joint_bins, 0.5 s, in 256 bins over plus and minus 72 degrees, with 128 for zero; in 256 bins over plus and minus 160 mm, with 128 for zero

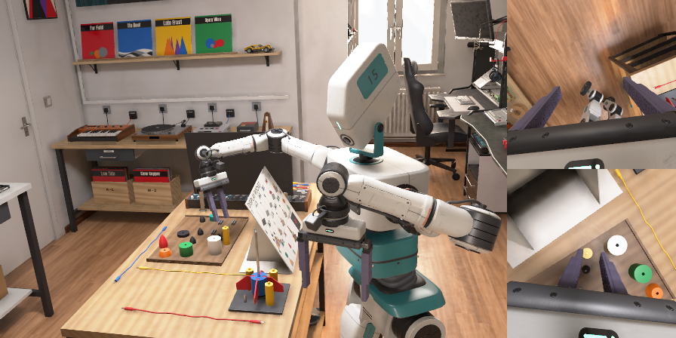R joints 112 69 -118 69 -61 94 -112, 441 -472 126, -12 32 -94, 94 34 -1, 34. L joints 149 72 -123 105 -67 109 -103, 365 393 283, 0 -1 -100, 70 -71 0, 128. Torso joints 381. Base. Camera 780 1282 890, -25 -92 -31, -96 29 -7

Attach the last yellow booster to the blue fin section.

124 130 128 129 127 124 127 68 128 128 128 128 128 128 128 255 128 128 128 128
